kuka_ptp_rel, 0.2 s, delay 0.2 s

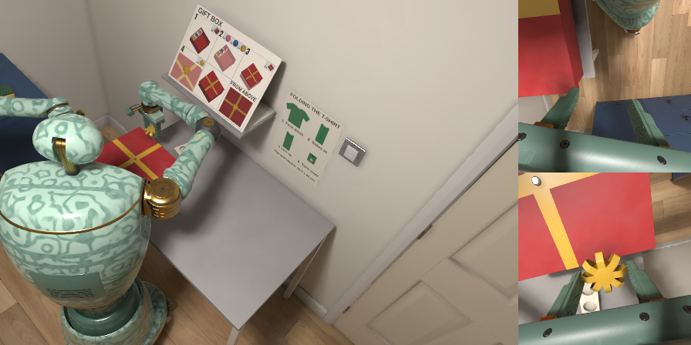R joints 106 29 -93 85 128 -108 -43, 570 -146 927, 1 1 -100, 73 68 1, 61. L joints 113 38 -94 124 -114 106 78, 407 127 949, 0 0 -100, -44 90 0, 70. Torso joints 240. Base. Camera -572 -335 2097, 62 -17 -77, -6 -98 16

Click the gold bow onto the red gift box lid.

R: PTP_REL {A1 0.80, A2 0.82, A3 -0.49, A4 5.65, A5 -0.12, A6 0.78, A7 3.98}
R: GRIP(58.1)
